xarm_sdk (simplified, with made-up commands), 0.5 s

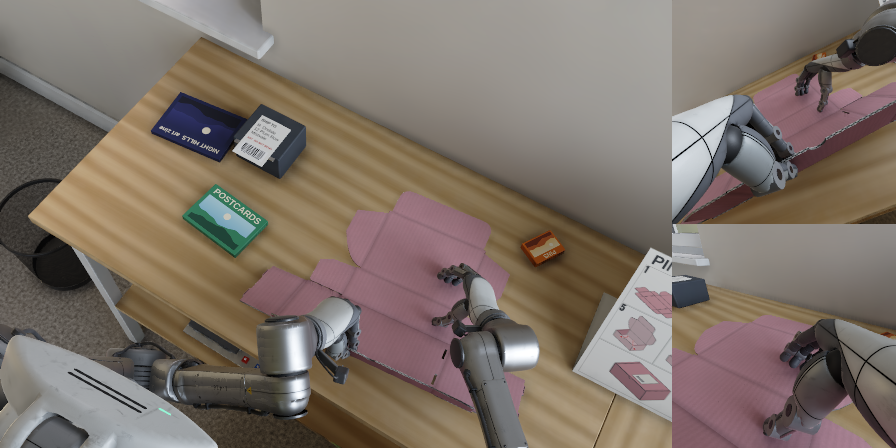R 678 -148 28, -5 56 -83, 96 26 12, 76, tips 11 4 134, 25 96 135, 6 96 135, -11 97 131. L 458 -59 141, 2 -20 -98, -100 -6 -1, 0, tips 16 -37 133, 25 -50 134, 7 -51 133, -11 -51 131. Base. Camera 57 -236 1323, 44 24 -87, 52 -86 3
right.set_servo_cartesian([677.6, -148.3, 27.9, 171.7, -33.2, 109.7])
right.set_gripper_position(622)
right.move_thumb(10.9, 3.9, 134.0)
right.move_index(24.7, 96.0, 135.1)
right.move_middle(6.2, 96.0, 135.2)
right.move_ring(-11.5, 96.8, 131.1)
left.set_servo_cartesian([458.1, -58.7, 141.4, -179.2, -11.8, -86.9])
left.set_gripper_position(0)
left.move_thumb(16.5, -37.0, 132.7)
left.move_index(24.6, -50.0, 134.3)
left.move_middle(7.0, -51.1, 133.0)
left.move_ring(-11.1, -50.7, 130.7)
base.move(0.0, 0.0, 0.0)

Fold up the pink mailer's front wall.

right.set_servo_cartesian([692.6, -183.7, 94.6, 176.7, -41.4, 100.7])
right.set_gripper_position(602)
right.move_thumb(11.6, 6.2, 133.9)
right.move_index(24.7, 96.2, 135.1)
right.move_middle(6.2, 96.2, 135.2)
right.move_ring(-11.4, 97.0, 131.1)
left.set_servo_cartesian([468.6, -31.0, 160.0, -178.4, -17.4, -88.8])
left.move_thumb(19.9, -73.3, 114.7)
left.move_index(16.4, -25.8, 120.5)
left.move_middle(5.0, -43.1, 128.0)
left.move_ring(-10.9, -45.4, 127.9)
